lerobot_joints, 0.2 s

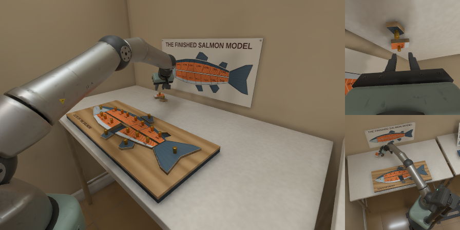R joints 21 63 -1 44 43 49 111, 841 -187 898, 62 31 -73, -44 90 1, 32. Torso joints 443. Base. Camera -146 -339 1172, 91 7 -42, 7 -100 -2
{"j1.pos": 20.8, "j2.pos": 63.3, "j3.pos": -0.7, "j4.pos": 44.1, "j5.pos": 43.3, "j6.pos": 48.9, "j7.pos": 110.9, "grip.pos": 29, "t1.pos": 443.4, "forward.pos": 0.0, "left.pos": 0.0, "turn_left.pos": 0.0}

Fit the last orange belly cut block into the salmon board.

{"j1.pos": 16.0, "j2.pos": 65.6, "j3.pos": -5.4, "j4.pos": 40.5, "j5.pos": 43.4, "j6.pos": 40.5, "j7.pos": 123.4, "grip.pos": 29, "t1.pos": 443.4, "forward.pos": -0.1, "left.pos": 0.0, "turn_left.pos": 0.0}
